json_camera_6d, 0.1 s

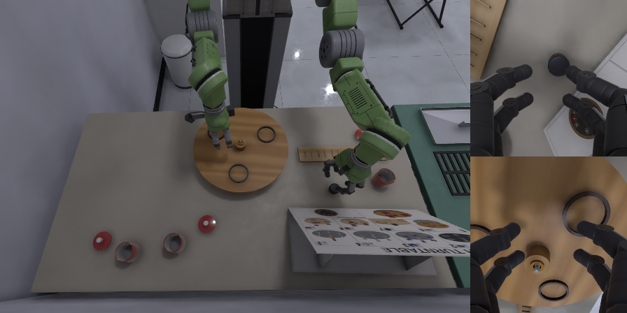R -45 -70 764, 7 44 89, -19 -87 45, 61, tips 18 -38 146, 18 39 146, -18 38 147, -18 -38 146. L 326 70 718, 2 43 90, 48 79 -39, 36, tips 18 26 147, 18 -26 147, -18 -26 147, -18 25 146. Base. Camera 774, -3 -43 -90
{"right": {"position": [-0.045, -0.070, 0.764], "rotation": [-0.978, 0.205, -0.021, -0.193, -0.872, 0.449], "gripper": 0.061, "thumb": [0.018, -0.038, 0.146], "index": [0.018, 0.039, 0.146], "middle": [-0.018, 0.038, 0.147], "ring": [-0.018, -0.038, 0.146]}, "left": {"position": [0.326, 0.070, 0.718], "rotation": [0.875, -0.444, 0.191, 0.483, 0.786, -0.386], "gripper": 0.036, "thumb": [0.018, 0.026, 0.147], "index": [0.018, -0.026, 0.147], "middle": [-0.018, -0.026, 0.147], "ring": [-0.018, 0.025, 0.146]}, "base": [0.000, 0.000, 0.000]}

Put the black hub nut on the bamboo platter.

{"right": {"position": [-0.104, -0.077, 0.768], "rotation": [-0.979, 0.199, -0.034, -0.194, -0.876, 0.441], "gripper": 0.061, "thumb": [0.018, -0.038, 0.146], "index": [0.018, 0.039, 0.147], "middle": [-0.018, 0.038, 0.147], "ring": [-0.018, -0.038, 0.146]}, "left": {"position": [0.336, 0.085, 0.727], "rotation": [0.778, -0.577, 0.248, 0.627, 0.695, -0.351], "gripper": 0.036, "thumb": [0.018, 0.026, 0.147], "index": [0.018, -0.026, 0.147], "middle": [-0.018, -0.026, 0.147], "ring": [-0.018, 0.026, 0.146]}, "base": [0.000, 0.000, 0.000]}
